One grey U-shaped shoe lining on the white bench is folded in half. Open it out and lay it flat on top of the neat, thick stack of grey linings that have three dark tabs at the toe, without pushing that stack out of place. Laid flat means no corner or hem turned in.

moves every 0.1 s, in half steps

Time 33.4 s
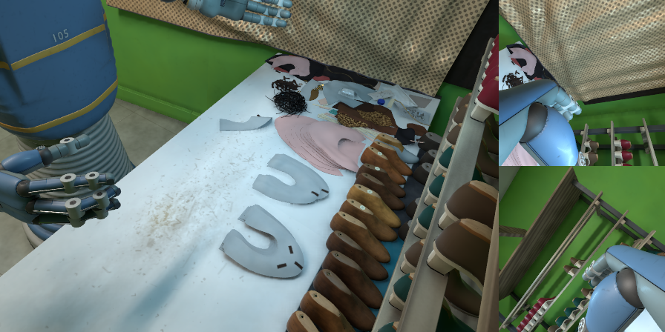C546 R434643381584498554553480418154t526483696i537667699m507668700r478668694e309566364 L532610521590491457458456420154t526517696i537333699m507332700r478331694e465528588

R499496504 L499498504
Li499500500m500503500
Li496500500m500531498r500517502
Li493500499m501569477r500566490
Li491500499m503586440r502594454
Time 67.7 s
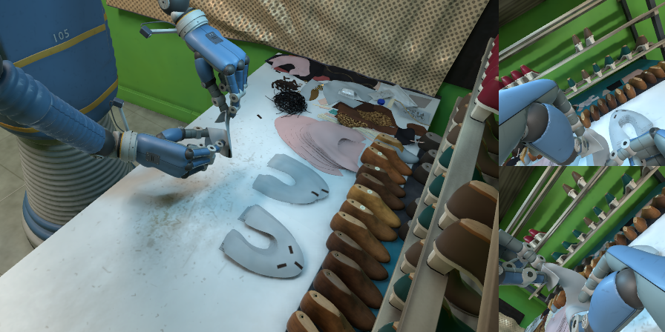C546 R492688454574518565566500425016t526545698i528604700m511570619r482564606e389593389 L501660456521595477421530553000t526429695i529404698m511428601r481432590e424516538

R483500482495500505500
R478500473495500507500
R471498466493498507500e482468491
R463498459489498508500e478462489
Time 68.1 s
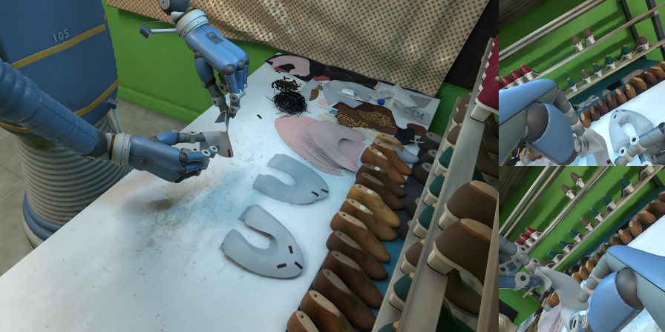C546 R488689448573524564566500425016t526545698i528604700m511570619r482564606e386589387 L501660456521595477421530553000t526429695i529404698m511428601r481432590e425516538

R458496450487496508500e469456484
R454494440485496510500e458452478
R452492437483496511500
R452490435483496509500
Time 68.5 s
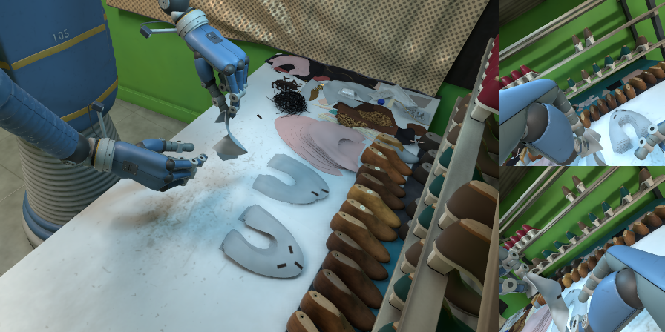C546 R480689438571533563567497426016t526546698i528604700m511570619r482564606e378580383 L501660456521595477421530553000t526429695i529404698m511428601r481432590e425516538

R455492446485496508500
R468492460489496506500
R481494479
hold
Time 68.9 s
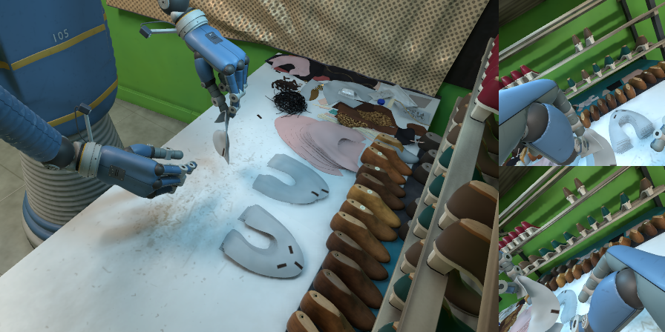C546 R473689429567540562569495428016t526546698i528604700m511570619r482564606e372573381 L501660456521595477421530553000t526429695i529404698m511428601r481432590e425516538

hold
hold
R498496502
hold
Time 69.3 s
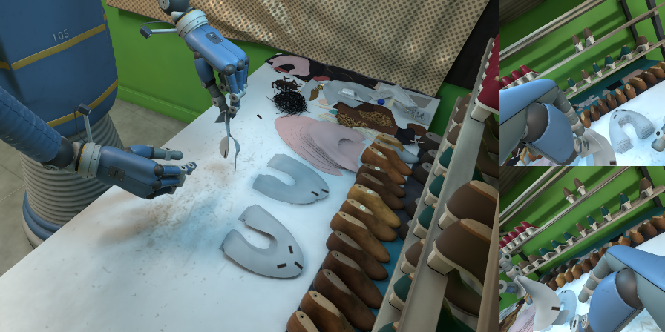C546 R473689429567540562569495428016t526546698i528604700m511570619r482564606e371573380 L501660456521595477421530553000t526429695i529404698m511428601r481432590e425516538

hold
hold
hold
hold
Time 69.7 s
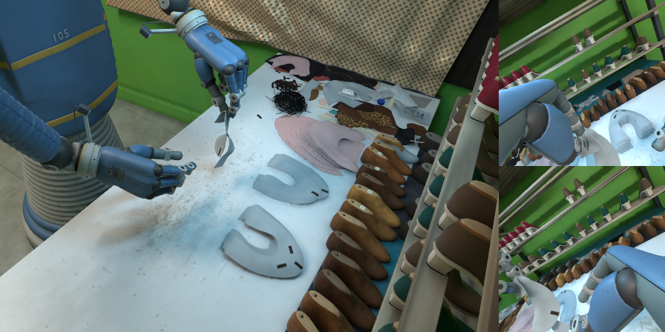C546 R473689429568540562569495428016t526546698i528604700m511570619r482564606e371573380 L501660456521595477421530553000t526429695i529404698m511428601r481432590e425516538

hold
hold
hold
hold
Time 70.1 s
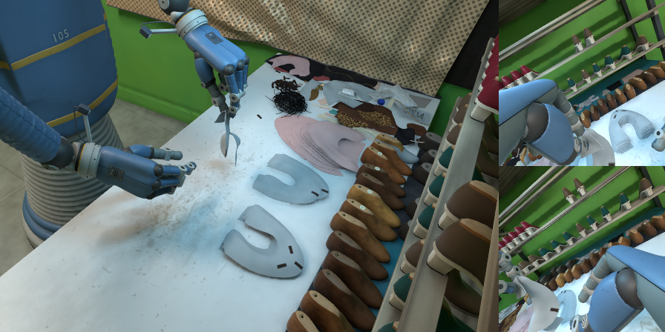C546 R473689429568540562569495428016t526546698i528604700m511570619r482564606e371573380 L501660456521595477421530553000t526429695i529404698m511428601r481432590e425516538

hold
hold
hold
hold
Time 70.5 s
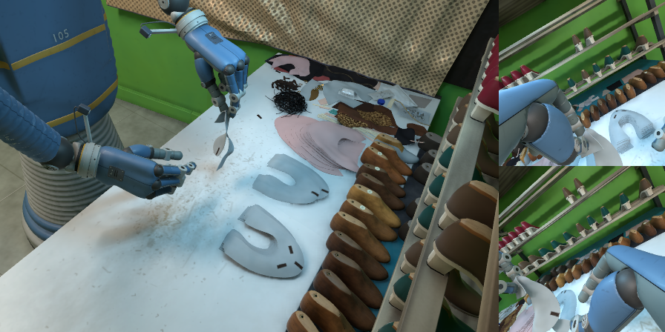C546 R473689429568540562569495428016t526546698i528604700m511570619r482564606e371573380 L501660456521595477421530553000t526429695i529404698m511428601r481432590e425516538

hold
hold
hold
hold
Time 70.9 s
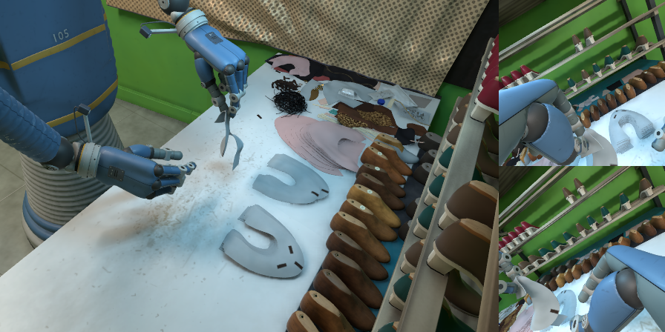C546 R473689429568540562569495428016t526546698i528604700m511570619r482564606e371573380 L501660456521595477421530553000t526429695i529404698m511428601r481432590e425516538

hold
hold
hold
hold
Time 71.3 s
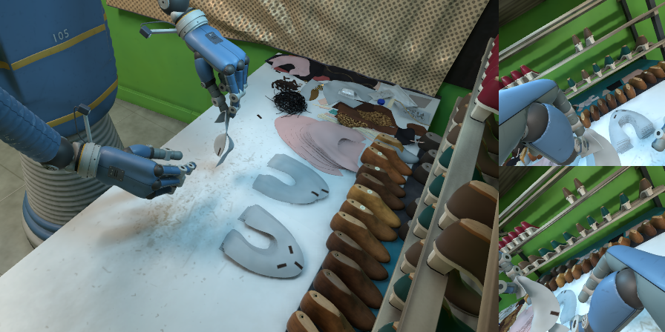C546 R473689429568540562569495428016t526546698i528604700m511570619r482564606e371573380 L501660456521595477421530553000t526429695i529404698m511428601r481432590e425516538

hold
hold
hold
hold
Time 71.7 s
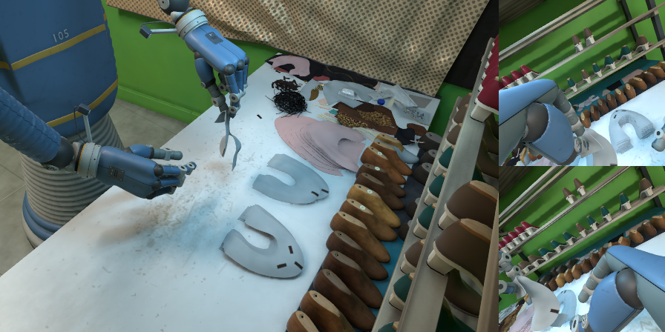C546 R473689429568540562569495428016t526546698i528604700m511570619r482564606e371573380 L501660456521595477421530553000t526429695i529404698m511428601r481432590e425516538

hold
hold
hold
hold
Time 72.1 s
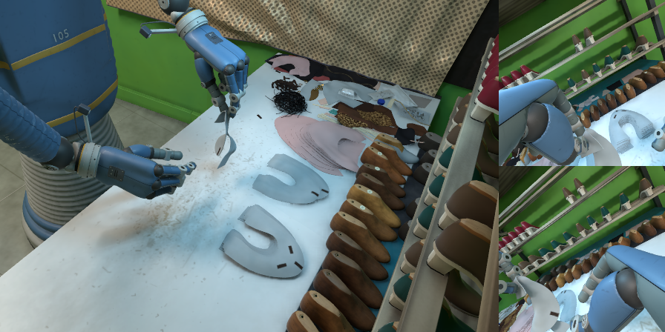C546 R473689429568540562569495428016t526546698i528604700m511570619r482564606e371573380 L501660456521595477421530553000t526429695i529404698m511428601r481432590e425516538

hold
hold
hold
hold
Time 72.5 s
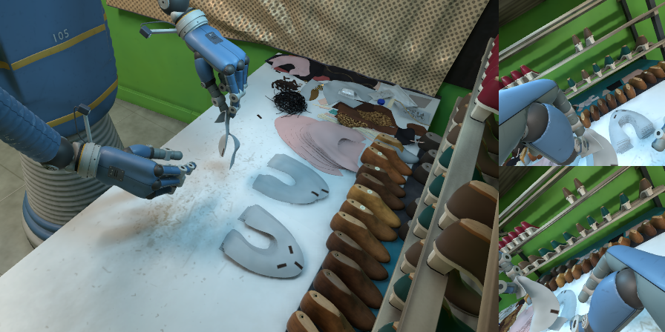C546 R473689429568540562569495428016t526546698i528604700m511570619r482564606e371573380 L501660456521595477421530553000t526429695i529404698m511428601r481432590e425516538

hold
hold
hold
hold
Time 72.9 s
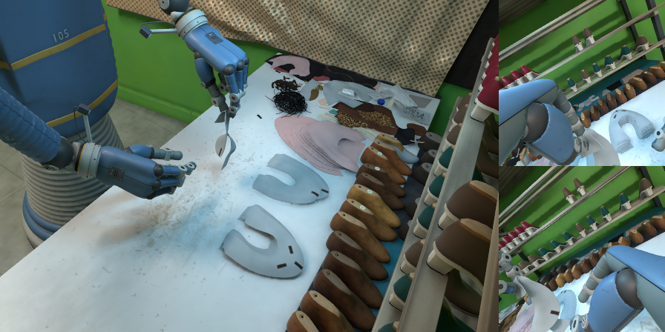C546 R473689429568540562569495428016t526546698i528604700m511570619r482564606e371573380 L501660456521595477421530553000t526429695i529404698m511428601r481432590e425516538

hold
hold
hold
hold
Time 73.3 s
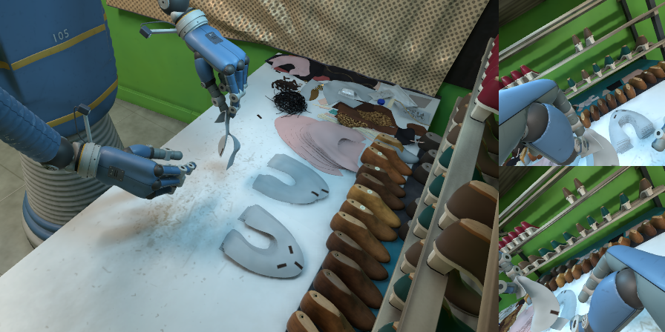C546 R473689429568540562569495428016t526546698i528604700m511570619r482564606e371573380 L501660456521595477421530553000t526429695i529404698m511428601r481432590e425516538

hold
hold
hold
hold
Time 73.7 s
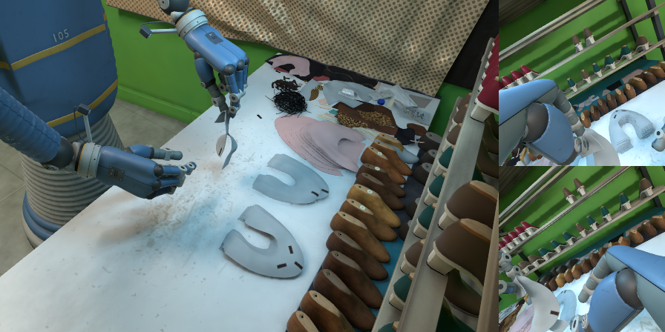C546 R473689429568540562569495428016t526546698i528604700m511570619r482564606e371573380 L501660456521595477421530553000t526429695i529404698m511428601r481432590e425516538

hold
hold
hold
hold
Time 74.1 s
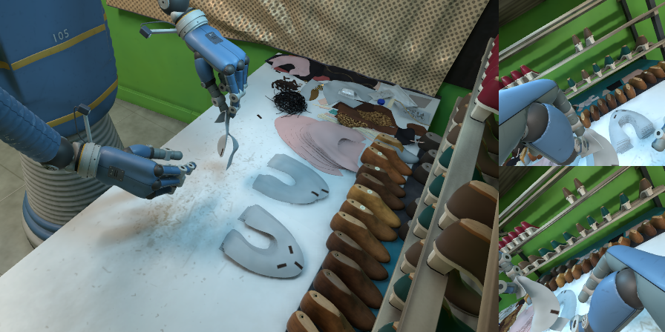C546 R473689429568540562569495428016t526546698i528604700m511570619r482564606e371573380 L501660456521595477421530553000t526429695i529404698m511428601r481432590e425516538

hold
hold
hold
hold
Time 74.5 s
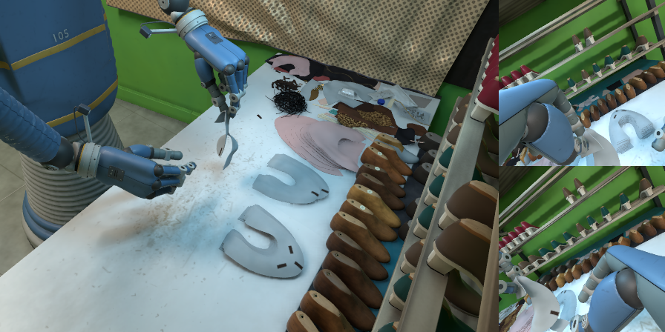C546 R473689429568540562569495428016t526546698i528604700m511570619r482564606e371573380 L501660456521595477421530553000t526429695i529404698m511428601r481432590e425516538

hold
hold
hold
R507498503502494500500
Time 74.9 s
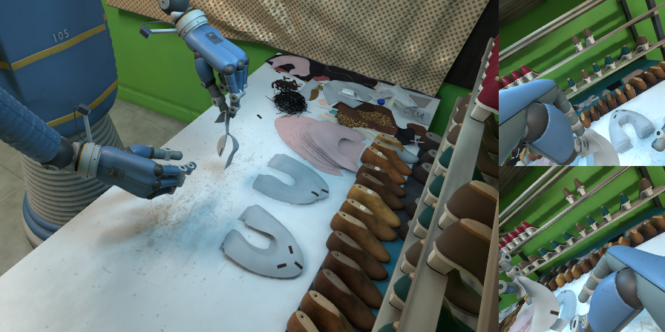C546 R473689429568540562569495428016t526546698i528604700m511570619r482564606e371573380 L501660456521595477421530553000t526429695i529404698m511428601r481432590e425516538

R515500504504490499500
R527502504510480497500
R537504504514472496500
R545508501516468496500
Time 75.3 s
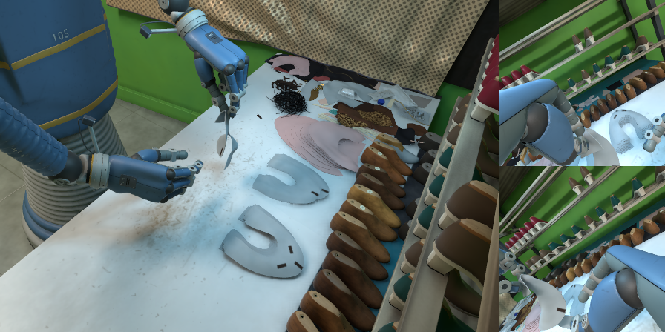C546 R479689431558534574579498439016t526546698i528604700m511570619r482564606e370577378 L501660456522595477421531553000t526429695i529404698m511428601r481432590e425516538

R549508501515466494500
R549508503515466494500
R549508505517466493500
R552508508517466495500
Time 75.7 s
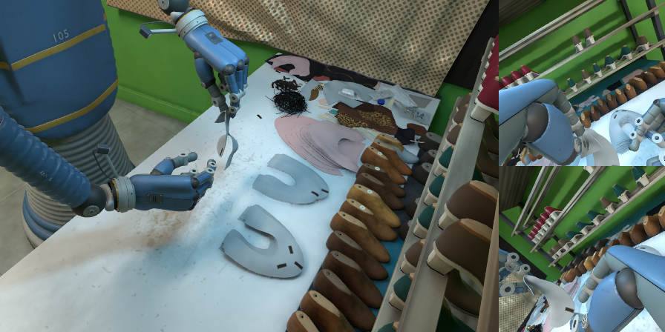C546 R487691432539522589592500460016t526546698i528604700m511570619r482564606e375588378 L501660456522595477421531553000t526429695i529404698m511428601r481432590e425516538

R550510509516468496500
R549508513516470496500
R541508518514476496500
R533506529510484497500
